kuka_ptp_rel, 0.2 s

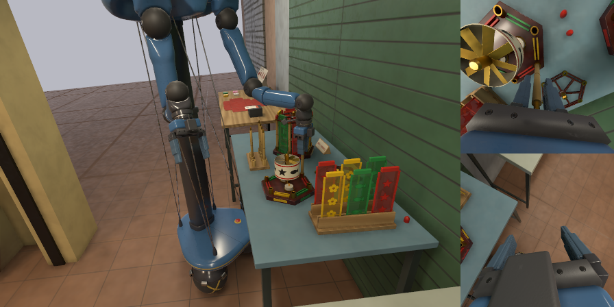R joints 31 -6 129 0 -92 -24, 424 -426 1097, 44 -27 -85, -18 -96 22, 94. L joints -12 22 69 0 -91 11, 558 110 931, 0 0 -100, 3 100 0, 28. Torso joints 845. Base. Camera 1017 -905 1447, -60 68 -42, 77 63 -9

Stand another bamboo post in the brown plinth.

L: PTP_REL {A1 0.11, A2 -0.17, A3 2.08, A4 0.00, A5 -1.93, A6 -0.10}
